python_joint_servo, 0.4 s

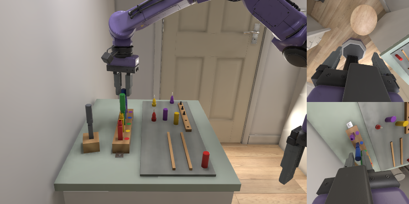R joints 135 24 -36 70 32 -73 111, 484 -600 135, 0 0 -100, -67 74 0, 26. L joints 142 -4 40 91 -5 -69 67, 475 -7 165, 0 0 -100, 0 -100 0, 94. Torso joints 694. Camera 834 57 421, -54 -74 -40, -82 58 3
right.servo_j([2.362, 0.415, -0.630, 1.222, 0.563, -1.273, 1.939])
right.gripper.move(0.026)
left.servo_j([2.484, -0.066, 0.692, 1.585, -0.087, -1.209, 1.168])
left.gripper.move(0.094)
torso.move(0.694)

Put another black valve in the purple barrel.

right.servo_j([2.515, 0.365, -0.686, 1.369, 0.521, -1.273, 1.849])
left.servo_j([2.487, -0.065, 0.692, 1.589, -0.088, -1.207, 1.168])
